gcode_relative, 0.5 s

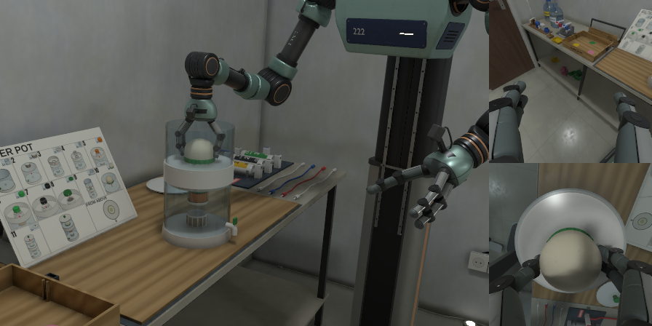R 452 -339 258, 0 0 -100, 48 -87 0, 74, tips 0 -46 145, 12 45 146, -12 45 146. L 565 295 317, 71 -44 -55, -54 -84 -2, 126, tips 0 75 145, 12 -74 147, -12 -74 147. Base. Camera 1351 649 597, -71 -65 -27, -68 73 5

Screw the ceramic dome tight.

T1 G91 G1 X0.2 Y0.1 Z-0.2 A0.1 B0.2 C-58.5 S59.5
